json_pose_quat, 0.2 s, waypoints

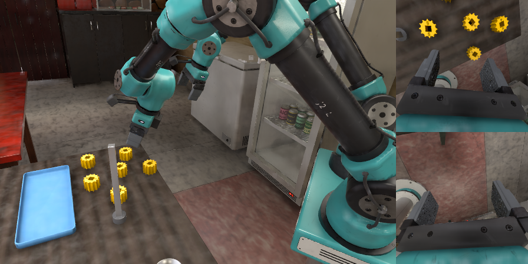R 661 -80 255, 37 10 -93, 80 -55 26, 94. L 656 230 197, 39 4 -92, 39 -91 12, 72. Camera 156 800 602, 40 -79 -46, -88 -48 5
{"right": {"position": [0.661, -0.080, 0.255], "rotation": [0.046, 0.860, 0.473, 0.188], "gripper": 0.094}, "left": {"position": [0.656, 0.230, 0.197], "rotation": [0.022, 0.958, 0.207, 0.198], "gripper": 0.072}}

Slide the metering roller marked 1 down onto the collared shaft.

{"right": {"position": [0.661, -0.080, 0.256], "rotation": [0.047, 0.857, 0.476, 0.190]}, "left": {"position": [0.705, 0.223, 0.177], "rotation": [0.006, 0.961, 0.182, 0.206]}}
